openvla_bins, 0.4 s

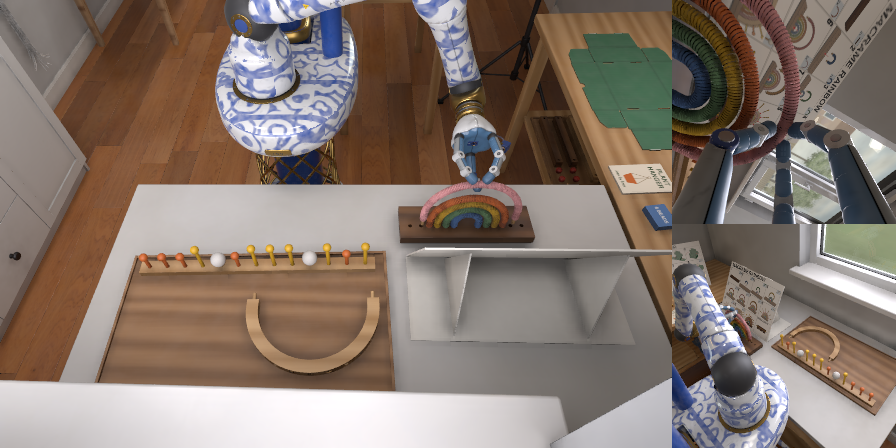R 281 -87 872, -3 88 -48, -7 -48 -88, 14, tips 0 -18 147, 12 6 145, -12 6 145. Base. Camera 836, -4 -59 -81

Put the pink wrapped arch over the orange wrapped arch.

128 131 133 127 125 129 0 128 128 128 128 128 128 128 128 128 128 128 128
